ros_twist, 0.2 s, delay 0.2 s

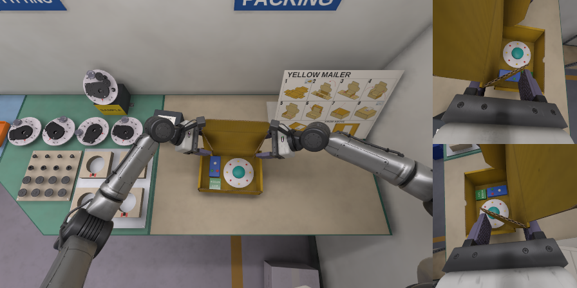R 425 -211 184, 22 73 -64, 97 -25 5, 59. L 472 -27 184, -16 -75 -64, -97 25 -5, 58. Base. Head -11 69. Camera 215 -11 834, 36 -7 -93, -20 -98 0

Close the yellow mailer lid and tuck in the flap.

right_twist: {linear: {x: 0.000, y: 0.000, z: 0.000}, angular: {x: 0.00, y: 0.00, z: 0.00}}
right_gripper: {position: 0.026}
left_twist: {linear: {x: 0.015, y: -0.008, z: 0.000}, angular: {x: 0.00, y: 0.00, z: -0.03}}
left_gripper: {position: 0.040}
cmd_vel: {linear: {x: 0.000, y: 0.000}, angular: {z: 0.00}}
head: {pan: 0.00, tilt: 0.00}
